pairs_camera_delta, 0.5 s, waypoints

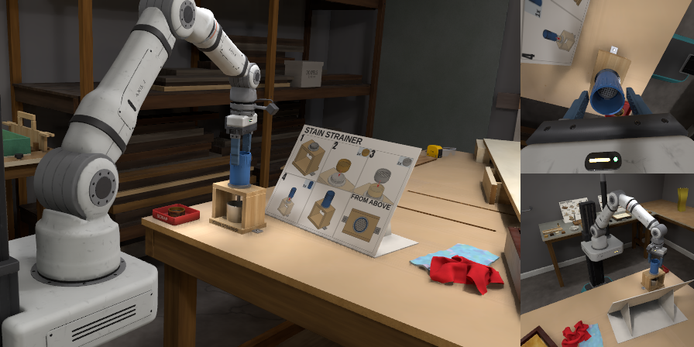R -54 -42 1525, -5 97 23, -34 20 -92, 69. Camera 506, 5 -97 -23

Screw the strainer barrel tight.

position x=+0 y=+0 z=+0 rotation rx=+2.1 ry=-40.6 rz=-10.0 grip=-40
